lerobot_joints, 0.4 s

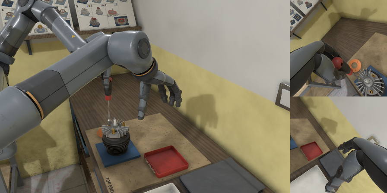R joints 68 111 -45 119 112 -65 13, 515 -337 417, 0 1 -100, 94 35 0, 96, tips 17 -13 122, 29 106 123, 6 107 125, -18 107 121. L joints 138 42 -109 110 117 -96 150, 494 50 353, 0 0 -100, -28 -96 0, 26, tips 16 -25 124, 26 -72 125, 6 -63 123, -13 -42 57. Torso joints 723. Base. Camera 223 -862 738, 40 81 -43, 89 -45 -2
{"right_j1.pos": 68.4, "right_j2.pos": 111.4, "right_j3.pos": -44.6, "right_j4.pos": 119.1, "right_j5.pos": 111.6, "right_j6.pos": -64.7, "right_j7.pos": 12.6, "right_grip.pos": 100, "right_thumb_x.pos": 16.9, "right_thumb_y.pos": -12.8, "right_thumb_z.pos": 121.9, "right_index_x.pos": 29.1, "right_index_y.pos": 106.0, "right_index_z.pos": 123.5, "right_middle_x.pos": 5.6, "right_middle_y.pos": 107.1, "right_middle_z.pos": 124.6, "right_ring_x.pos": -18.0, "right_ring_y.pos": 106.9, "right_ring_z.pos": 121.1, "left_j1.pos": 137.7, "left_j2.pos": 41.6, "left_j3.pos": -108.9, "left_j4.pos": 109.5, "left_j5.pos": 117.4, "left_j6.pos": -96.2, "left_j7.pos": 149.7, "left_grip.pos": 27, "left_thumb_x.pos": 16.0, "left_thumb_y.pos": -25.0, "left_thumb_z.pos": 123.7, "left_index_x.pos": 25.8, "left_index_y.pos": -72.0, "left_index_z.pos": 125.4, "left_middle_x.pos": 5.6, "left_middle_y.pos": -63.3, "left_middle_z.pos": 123.1, "left_ring_x.pos": -13.5, "left_ring_y.pos": -41.9, "left_ring_z.pos": 56.7, "t1.pos": 723.4, "forward.pos": 0.0, "left.pos": 0.0, "turn_left.pos": 0.0}

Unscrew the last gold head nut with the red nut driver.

{"right_j1.pos": 68.3, "right_j2.pos": 111.4, "right_j3.pos": -44.7, "right_j4.pos": 119.0, "right_j5.pos": 111.7, "right_j6.pos": -64.6, "right_j7.pos": 12.3, "right_grip.pos": 100, "right_thumb_x.pos": 16.8, "right_thumb_y.pos": -12.7, "right_thumb_z.pos": 121.9, "right_index_x.pos": 29.1, "right_index_y.pos": 105.9, "right_index_z.pos": 123.5, "right_middle_x.pos": 5.6, "right_middle_y.pos": 107.0, "right_middle_z.pos": 124.6, "right_ring_x.pos": -18.0, "right_ring_y.pos": 106.8, "right_ring_z.pos": 121.1, "left_j1.pos": 134.5, "left_j2.pos": 61.8, "left_j3.pos": -107.5, "left_j4.pos": 131.1, "left_j5.pos": 88.9, "left_j6.pos": -75.3, "left_j7.pos": 111.1, "left_grip.pos": 43, "left_thumb_x.pos": 16.0, "left_thumb_y.pos": -17.5, "left_thumb_z.pos": 123.3, "left_index_x.pos": 26.4, "left_index_y.pos": -77.1, "left_index_z.pos": 124.9, "left_middle_x.pos": 5.6, "left_middle_y.pos": -74.2, "left_middle_z.pos": 123.6, "left_ring_x.pos": -13.5, "left_ring_y.pos": -40.9, "left_ring_z.pos": 60.7, "t1.pos": 723.3, "forward.pos": 0.1, "left.pos": -0.1, "turn_left.pos": 0.0}
